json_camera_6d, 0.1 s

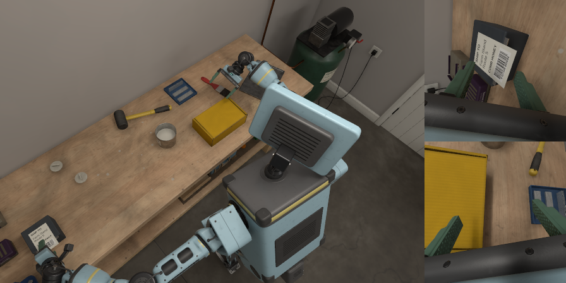R 40 -282 1525, -63 65 42, -73 -68 -3, 110. L -654 426 1133, -56 -19 81, 38 81 45, 62. Base. Camera 2234, 7 -50 -86
{"right": {"position": [0.040, -0.282, 1.525], "rotation": [-0.262, 0.328, -0.908, -0.732, -0.681, -0.035], "gripper": 0.110}, "left": {"position": [-0.654, 0.426, 1.133], "rotation": [0.736, -0.558, 0.383, 0.377, 0.808, 0.452], "gripper": 0.062}, "base": [0.000, 0.000, 0.000]}

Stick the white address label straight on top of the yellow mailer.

{"right": {"position": [0.040, -0.282, 1.525], "rotation": [-0.262, 0.328, -0.908, -0.732, -0.681, -0.035], "gripper": 0.110}, "left": {"position": [-0.667, 0.425, 1.149], "rotation": [0.735, -0.558, 0.385, 0.377, 0.808, 0.452], "gripper": 0.062}, "base": [0.000, 0.000, 0.000]}
